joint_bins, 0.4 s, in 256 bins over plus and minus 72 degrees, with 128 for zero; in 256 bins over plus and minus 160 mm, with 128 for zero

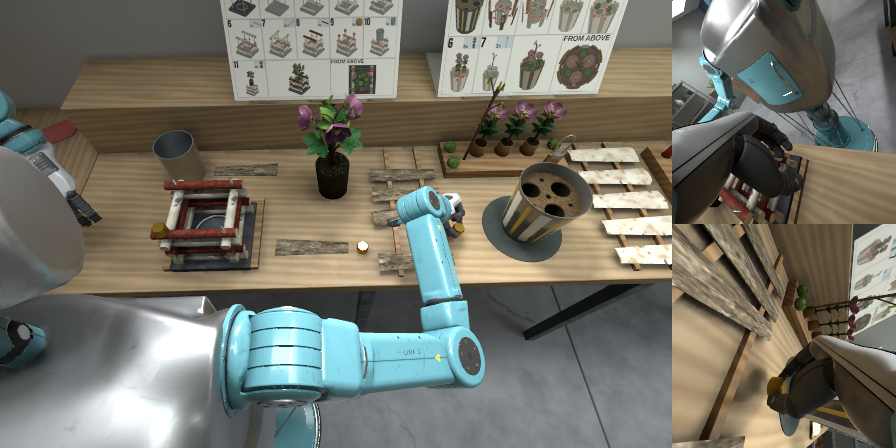R joints 4 53 6 103 8 -83 22, 408 -608 41, -26 -49 -83, 88 -47 0, 12, tips 15 28 124, 15 65 125, 6 45 63. L joints 116 51 -108 104 138 -81 -87, 380 198 203, 0 1 -100, 68 73 1, 36, tips 15 -22 124, 24 -72 126, 6 -72 125. Torso joints 320. Base. Camera -15 -300 787, 51 -1 -86, -3 -100 -1

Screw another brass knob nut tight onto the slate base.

130 125 120 123 118 130 130 0 128 128 128 128 128 128 128 128 128 128 128 128 128 128 128 128 95 128 128 128 128 128 128 128 128 128 128 128 128 128
